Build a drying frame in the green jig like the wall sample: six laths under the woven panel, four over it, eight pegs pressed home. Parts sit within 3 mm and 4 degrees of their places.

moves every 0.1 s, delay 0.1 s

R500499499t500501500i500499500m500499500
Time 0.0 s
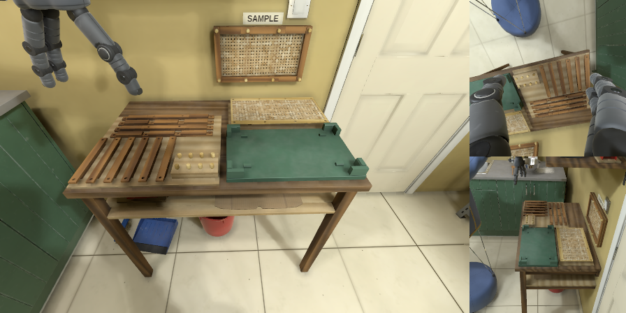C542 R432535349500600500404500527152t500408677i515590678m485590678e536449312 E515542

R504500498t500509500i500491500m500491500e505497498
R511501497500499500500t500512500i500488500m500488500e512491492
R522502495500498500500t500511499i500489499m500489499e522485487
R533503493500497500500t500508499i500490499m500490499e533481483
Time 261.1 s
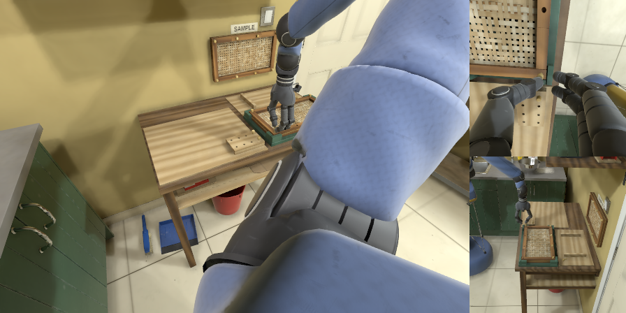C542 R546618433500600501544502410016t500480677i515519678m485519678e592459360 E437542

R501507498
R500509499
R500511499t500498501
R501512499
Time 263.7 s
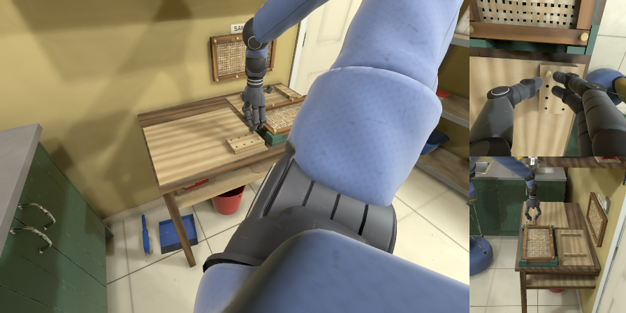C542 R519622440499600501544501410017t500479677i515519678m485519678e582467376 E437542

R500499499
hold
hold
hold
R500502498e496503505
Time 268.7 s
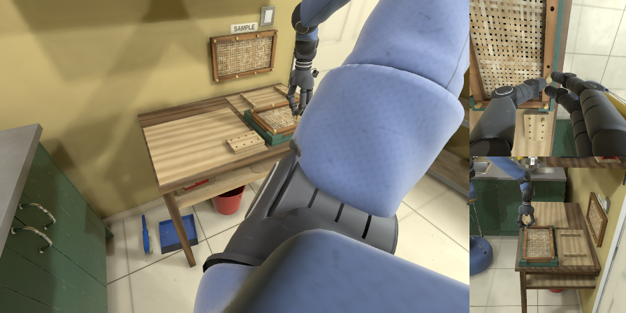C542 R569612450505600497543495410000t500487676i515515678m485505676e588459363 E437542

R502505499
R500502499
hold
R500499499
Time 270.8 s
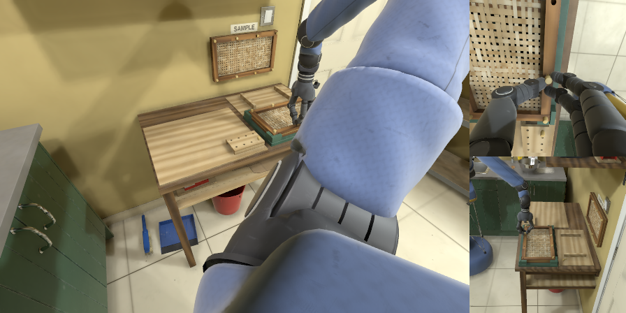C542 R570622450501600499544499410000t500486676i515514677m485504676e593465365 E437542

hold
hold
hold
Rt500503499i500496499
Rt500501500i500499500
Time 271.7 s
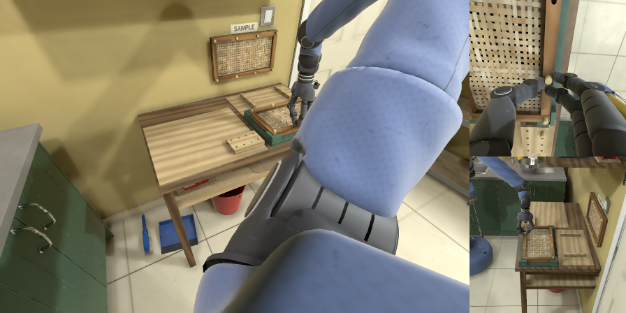C542 R570622450501600499544499410005t500484676i515516678m485506676e593465365 E437542

Rt500497501i500503501m500511502
Ri500500501m500509502
hold
Ri500499500m500503501
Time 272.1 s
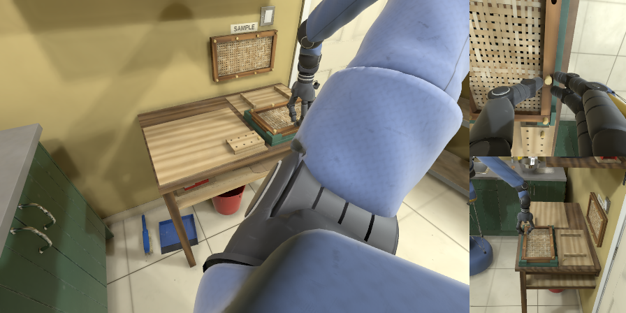C542 R570622450501600499544499410016t500480677i515519678m485517678e593465365 E437542

R500495499
R500491499
R501486498
R502483496501500501500
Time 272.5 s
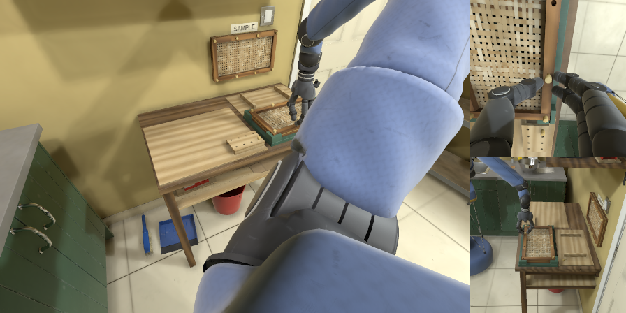C542 R570620450501600499544499410016t500480677i515519678m485519678e593463363 E437542

R505485493502500502500
R509492489
R510498489501500501500
R507503491
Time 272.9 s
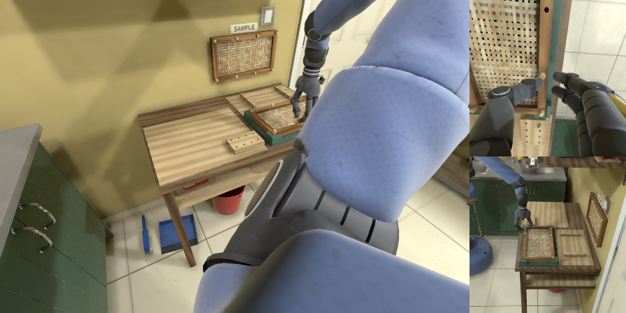C542 R573616447499600501544501410016t500480677i515519678m485519678e595461359 E437542

R503506495
R501508498t500499500
R501510499
R501511499
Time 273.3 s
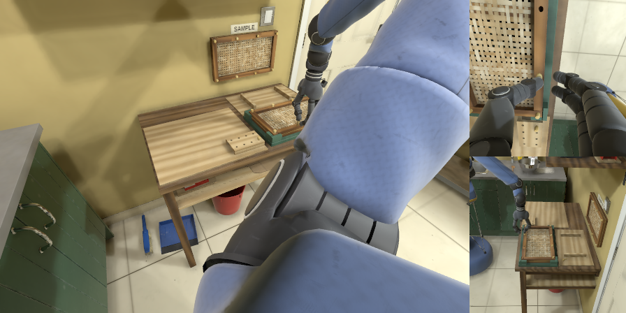C542 R574619446499600502544502410016t500480676i515519678m485519678e597462358 E437542

R501513498
R501514498t500498501
R500511499
hold
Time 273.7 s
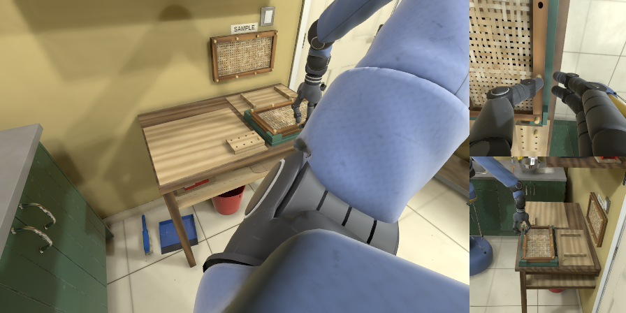C542 R574622446498600502544503410015t500481675i515519678m485519678e598464359 E437542

R501506498t500497502
hold
hold
R500500498t500497503
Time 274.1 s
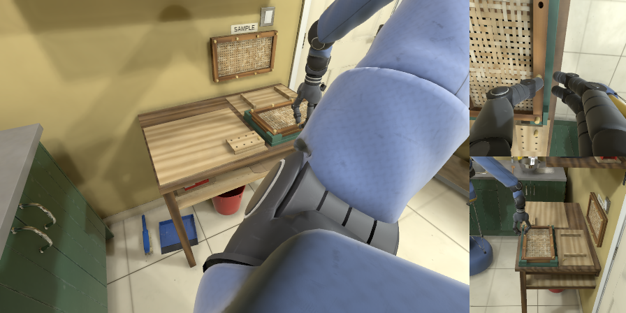C542 R574622446498600503544503410016t500480675i515519678m485519678e598464360 E437542

R497494497
R488486494
R477480491
R466482486t500502499
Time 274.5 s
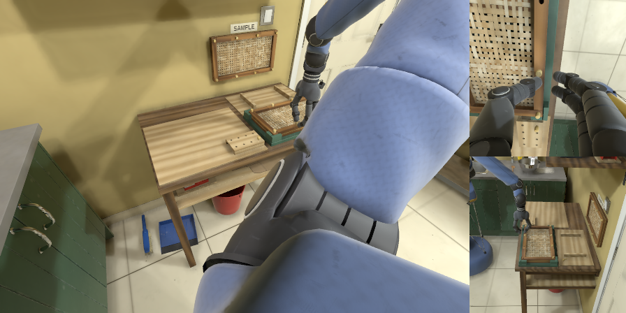C542 R569617443499600501544502410019t500477678i515519678m485519678e596460356 E437542

R457489484
R452495483
R451498483t500501499
R450499482
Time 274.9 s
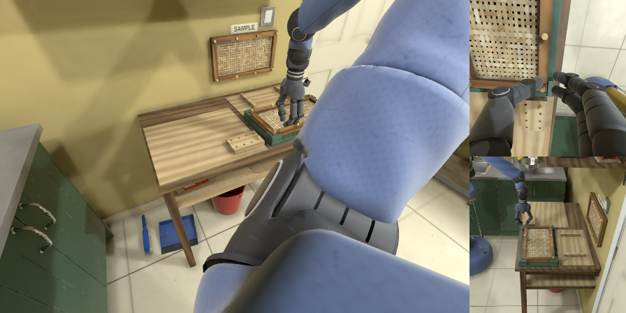C542 R552614438499600502544502410017t500479677i515519678m485519678e594458357 E437542

R450499482
R454504484
R461510485
R472514490
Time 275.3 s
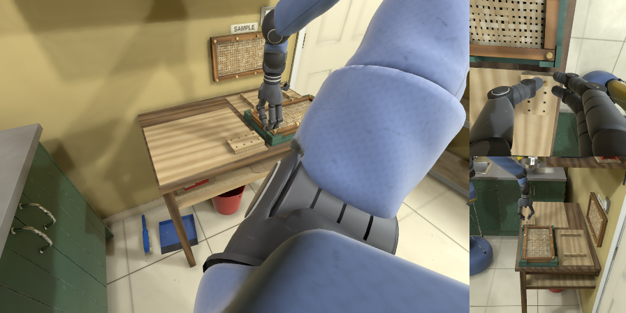C542 R532616431500600501544501410016t500480677i515519678m485519678e589459363 E437542

R483515493
R493511496500500500500
R497506497
hold
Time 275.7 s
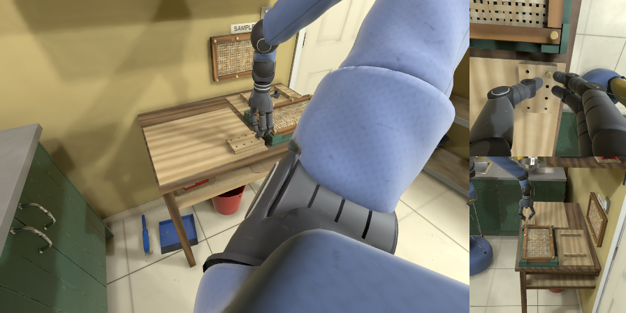C542 R525622429500600501544501410016t500480677i515519678m485519678e587464369 E437542

hold
hold
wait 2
R500502499
R500506499
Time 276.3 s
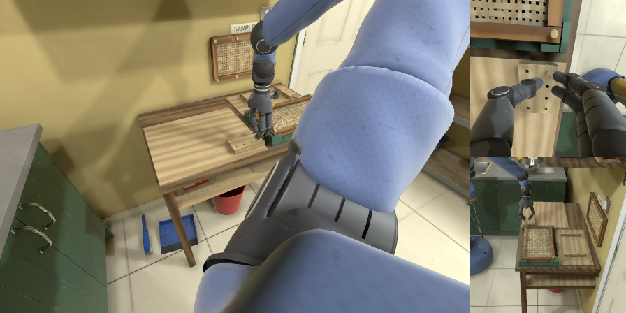C542 R525622429500600501544501410016t500480677i515519678m485519678e587464370 E437542

R501509499
R501510499
R500509499
R500506499
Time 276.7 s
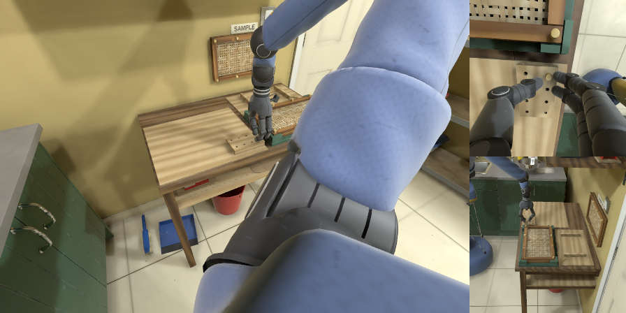C542 R525626429500600501544501410016t500480677i515519678m485519678e587467372 E437542

R501502499
hold
hold
Rt500504500i500496500m500496500
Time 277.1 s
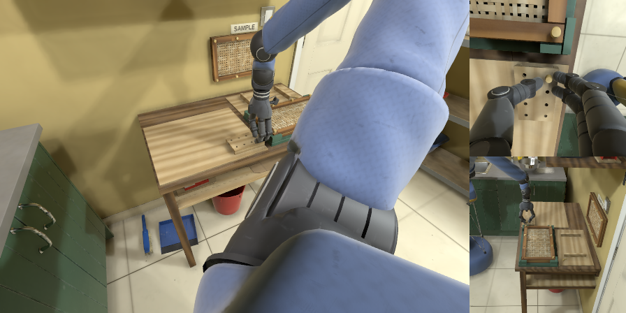C542 R525628429500600501544501410016t500480677i515519678m485519678e587468373 E437542

Rt500505500i500495500m500495500
Rt500505500i500495500m500495500
Rt500505500i500495500m500495500
Rt500499500i500499500m500495500
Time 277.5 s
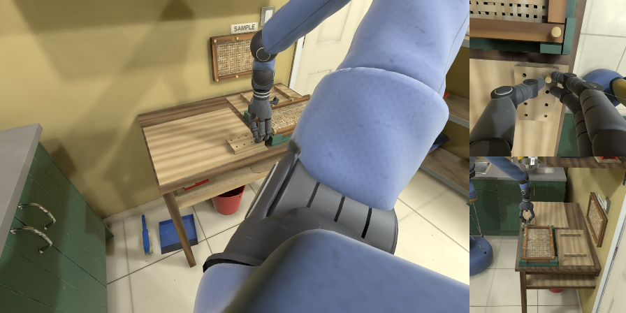C542 R525628429500600501544501410007t500485677i515515679m485513678e587468373 E437542

Rt500499500m500495500
Rt500502499i500498499m500499499
Rt500506499i500496499m500499499
Rt500509497i500494498m500497498
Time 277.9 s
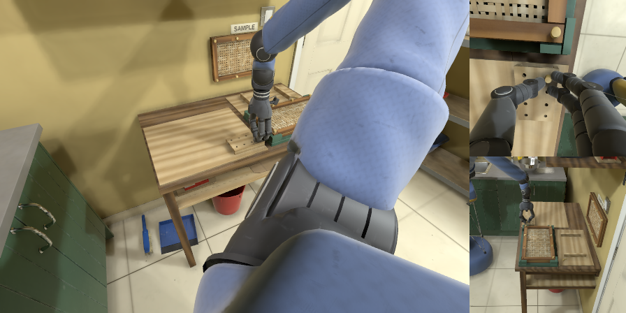C542 R525628429500600501544501410004t500485677i515515679m485510677e587468373 E437542

Rt500509497i500492497m500496498
Rt500507497i500491497
Ri500490496
Rm500499500
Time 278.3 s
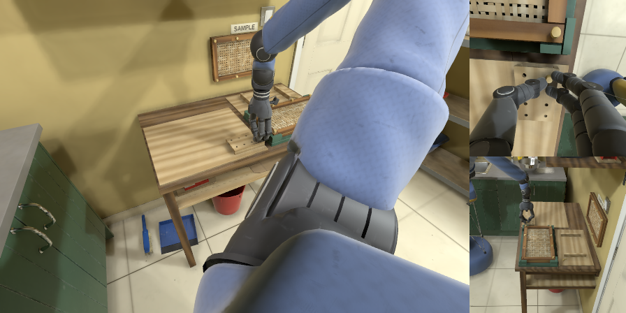C542 R525628429500600501544501410000t500488676i515515679m485506676e587468373 E437542

hold
hold
R500493498
R500486498
R501476499
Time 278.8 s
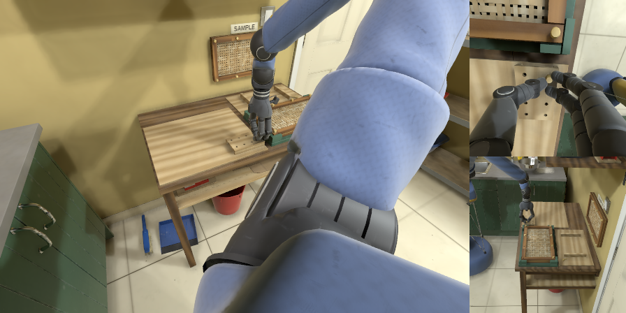C542 R525626429500600501544501410000t500488676i515515679m485505676e587466371 E437542

R502468499
R506466501e501483482
R513470505e501486483
R524478511e503491486
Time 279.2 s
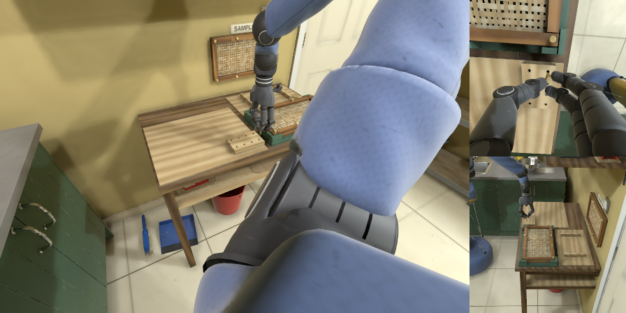C542 R528613430500600501544501410000t500488676i515515679m485505676e588459363 E437542

R533487515e505496491
R540494518499500499500
R543497520
R545497521499500499500
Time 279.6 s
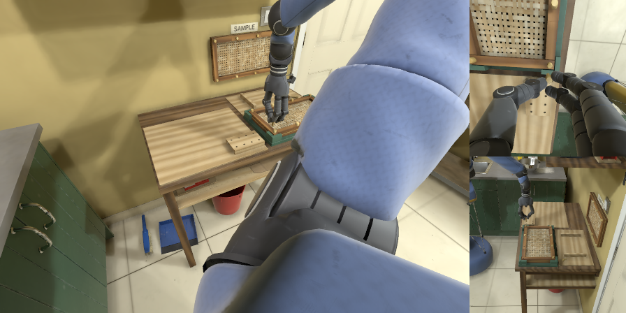C542 R544610438500600500544500410000t500488676i515515679m485505676e590457359 E437542

R545497521499500498500
R545497520
R545498521500500498500
R545498521499500498500
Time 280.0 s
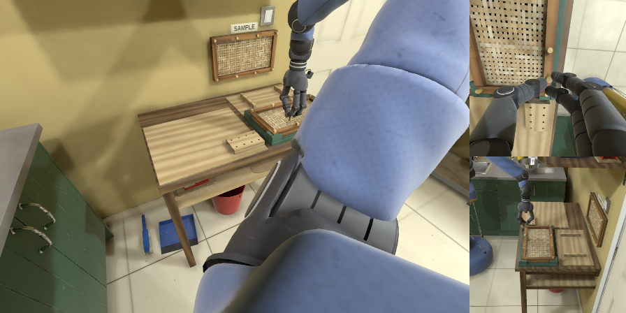C542 R561609446501600498544498410000t500488676i515515679m485505676e590457359 E437542

R544498521499500497500
R544498521
R544498520500500498500
R542498519
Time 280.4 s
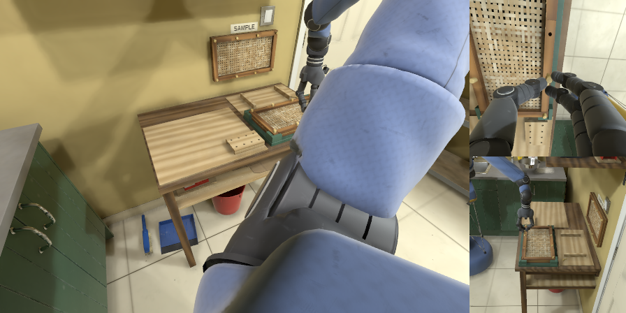C542 R583609456504600496544495410000t500488676i515515679m485505676e589460363 E437542

R538500517500500499500
R529504512
R519508508
R510509504
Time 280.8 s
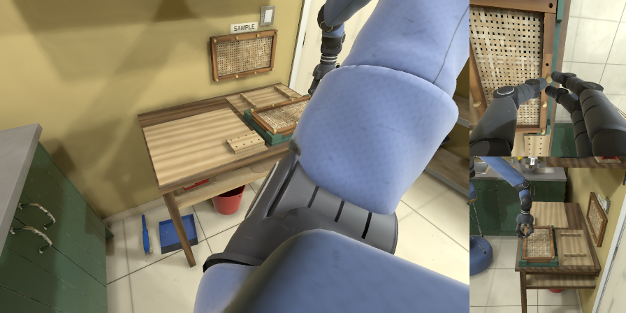C542 R596611462504600496544494410000t500488676i515515679m485505676e589464367 E437542

R504508501
R501505500
R500502499
hold
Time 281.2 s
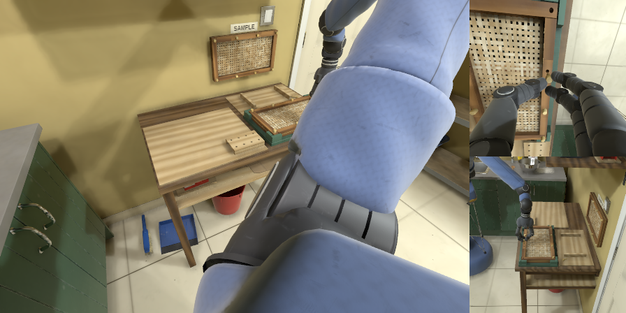C542 R598614463505600496544494410000t500488676i515515679m485505676e590466368 E437542

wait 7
R499499499
hold
hold
R500498499
Rt500505498i500489496
hold
hold
hold
